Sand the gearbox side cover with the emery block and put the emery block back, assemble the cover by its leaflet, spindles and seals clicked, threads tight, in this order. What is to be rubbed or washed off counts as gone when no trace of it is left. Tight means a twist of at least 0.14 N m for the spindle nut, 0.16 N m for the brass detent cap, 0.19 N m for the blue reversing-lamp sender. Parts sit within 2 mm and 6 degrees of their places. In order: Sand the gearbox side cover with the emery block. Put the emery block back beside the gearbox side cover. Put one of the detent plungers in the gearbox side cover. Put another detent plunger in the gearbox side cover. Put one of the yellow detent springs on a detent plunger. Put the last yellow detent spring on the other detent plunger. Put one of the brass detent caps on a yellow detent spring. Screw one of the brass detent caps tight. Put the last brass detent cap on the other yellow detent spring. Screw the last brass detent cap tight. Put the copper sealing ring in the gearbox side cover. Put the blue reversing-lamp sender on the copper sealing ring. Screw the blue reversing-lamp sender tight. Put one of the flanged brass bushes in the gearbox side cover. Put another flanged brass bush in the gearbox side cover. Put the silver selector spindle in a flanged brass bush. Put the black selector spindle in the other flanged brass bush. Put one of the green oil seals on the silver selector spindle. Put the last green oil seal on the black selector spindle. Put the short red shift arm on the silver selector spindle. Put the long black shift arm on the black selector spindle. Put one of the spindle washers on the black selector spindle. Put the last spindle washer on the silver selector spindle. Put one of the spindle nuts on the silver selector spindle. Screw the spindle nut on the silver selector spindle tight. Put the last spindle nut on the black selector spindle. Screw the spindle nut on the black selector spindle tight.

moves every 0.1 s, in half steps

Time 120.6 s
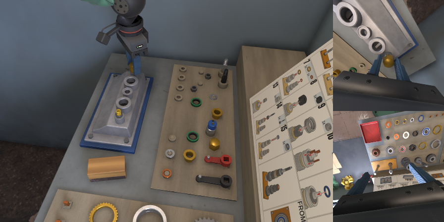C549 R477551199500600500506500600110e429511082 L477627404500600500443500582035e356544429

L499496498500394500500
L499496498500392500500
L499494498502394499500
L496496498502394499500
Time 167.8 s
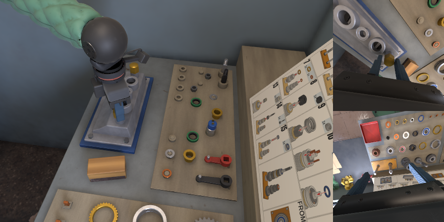C549 R477551199500600500506500600110e429511083 L470626360500600500541500409035e363561427

hold
hold
hold
hold
L497472497
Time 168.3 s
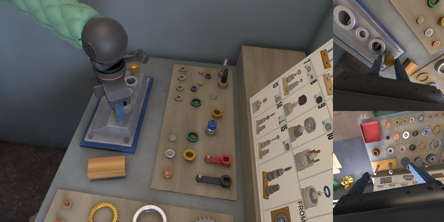C549 R477551199500600500506500600110e429511083 L471627360500600500541500409035e363561427

L497448497
L504430492500498500500
L511426485500492500500
L530464467500480500500
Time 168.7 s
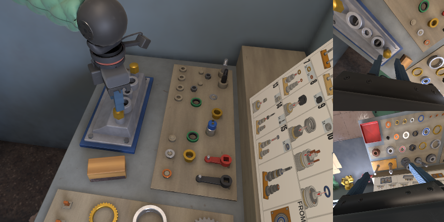C549 R477551199500600500506500600110e429511082 L472614358500600500543500410035e365561426

L545510451500472500500
L553536442501468502500
L555544441501466502500
L554544439502466499500
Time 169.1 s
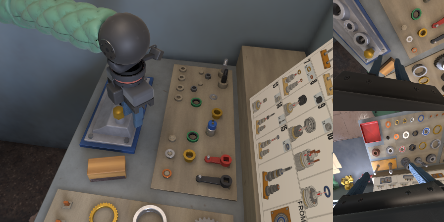C549 R477551199500600500506500600110e429511083 L483620347499600499563500422035e381584418

L549542440502468499500
L551542439502468499500e572566445
L552542443500468497500e568544451
L550544448499468498500e561544449
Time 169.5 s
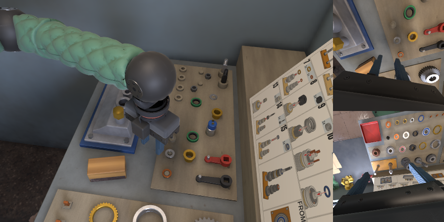C549 R477551199500600500506500600110e429511083 L495629335499600500580500440035e394597407

L544542453500472500500
L529534466502482499500
L511524483502492499500
L502510496499496498500
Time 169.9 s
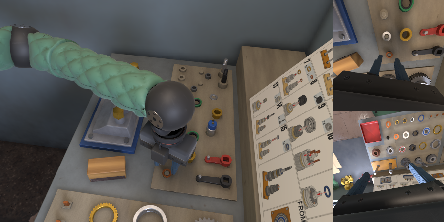C549 R477551199500600500506500600110e429511083 L502637328499600500588501452035e401604400

L499500498
hold
hold
hold
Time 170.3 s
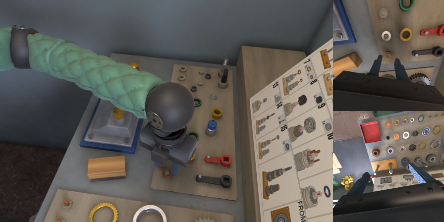C549 R477551199500600500506500600110e429511083 L502638327500600499588500453035e401605400

hold
L497516500
L498532501
L500534500
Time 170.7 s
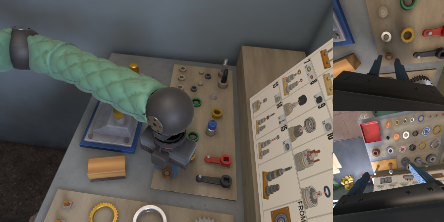C549 R477551199500600500506500600110e429511083 L502642328500600499588500453035e400606400

L500524497
L497510497
hold
L497496500
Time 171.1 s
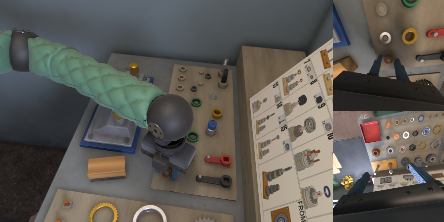C549 R477551199500600500506500600110e429511083 L503646328500600499588500453035e400607400

hold
L499498498500500500494
hold
hold
L497496500502500499494
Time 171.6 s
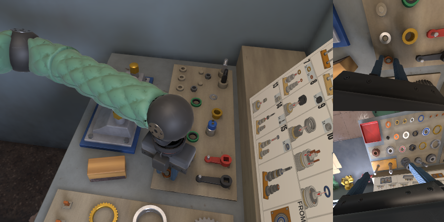C549 R477551199500600500506500600110e429511083 L503646328500600499588500453025e400607400

L497496500502500499494
L499496498500500500494
L499496498500500500494
hold
L499494498500500500494
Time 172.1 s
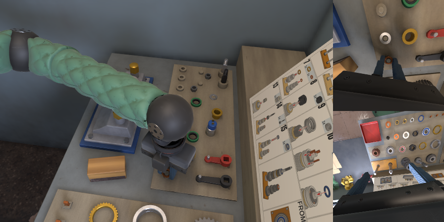C549 R477551199500600500506500600110e429511083 L503646328500600500588500453022e400607400

L497486497
L496474501500498500500
L485456523500490500500
L473444546500480500500
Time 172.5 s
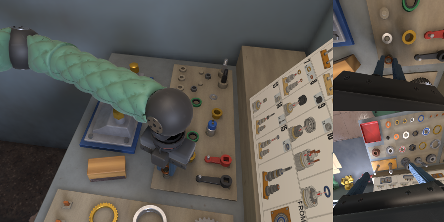C549 R477551199500600500506500600110e429511083 L501641330500600500590500456022e399605401

L465446564500470500500
L458454574500464500500
L458460577500464500500
L456462579501464502500
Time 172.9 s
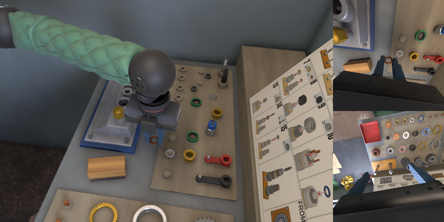C549 R477551199500600500506500600110e429511083 L494631345500600499598499479022e387594412

L458462577501464502500
L459460576500464500500
L458460580500464500500
L456460579500464500500
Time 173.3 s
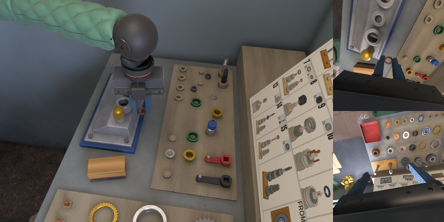C549 R477551199500600500506500600110e429511082 L486624360500600500600500503022e373578422

L456460579500464500500
L458466574500466500500
L462490566500468500500
L471516550500476500500
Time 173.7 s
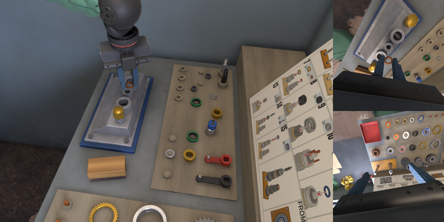C549 R477551199500600500506500600110e429511082 L476619378500600500595500532022e360551428

L483528527500488500500
L492528509500496500500
L497518500
hold
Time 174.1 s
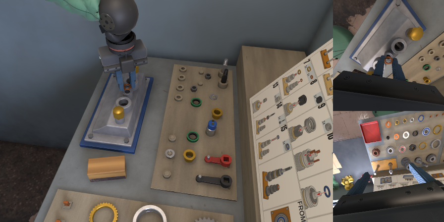C549 R477551199500600500506500600110e429511082 L474624382500600500593500537022e358546428

hold
hold
hold
L497496500
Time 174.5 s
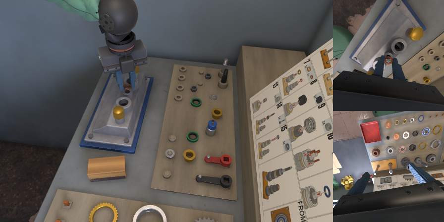C549 R477551199500600500506500600110e429511082 L474624382500600500593500537022e358546428

hold
hold
L496506501
L496514501
L494514500
